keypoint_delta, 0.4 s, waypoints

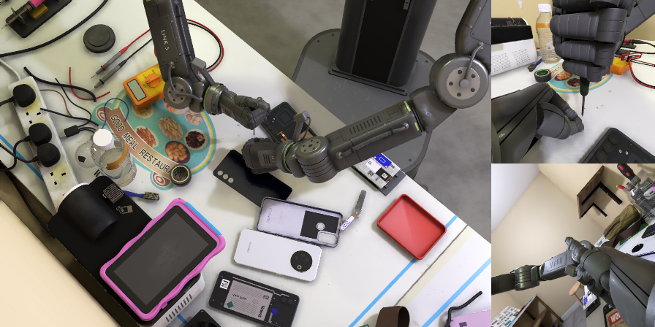R 27 1233 656, 96 -10 26, 25 -13 -96, 0, tips 58 78 67, 20 36 49, 5 35 43, -11 34 38, -24 31 41. L -24 1369 627, -15 77 62, 97 0 23, 0, tips 14 -34 105, 15 -43 105, 5 -37 59, -8 -34 52, -18 -33 47. Base. Camera 1380, -3 92 39, 100 3 0

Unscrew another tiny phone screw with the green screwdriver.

R500500500t496503500i500502497m500503501r500502499l500501499 L500501500504500502496500500t499508500i498490500m500500503r500500503l500500503 B500500500
